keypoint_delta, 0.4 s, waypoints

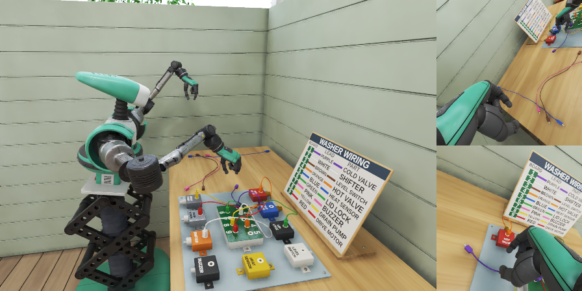R 59 461 1019, 3 98 17, 100 -1 -8, 15, tips 15 25 124, 15 68 126, 6 43 74, -10 40 66, -22 39 59. L -169 215 1589, 0 100 -1, -93 0 36, 16, tips 15 -25 124, 16 -68 125, 7 -43 74, -10 -40 65, -21 -39 60. Base. Camera 594, 0 32 95, 100 0 0

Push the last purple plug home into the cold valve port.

R483585505535462595541462575t500500501i500500500m500500500r500500500l501499499 L500500499504499499495499502t500499500i500500500m500500500r500500500l500500500 B500500500
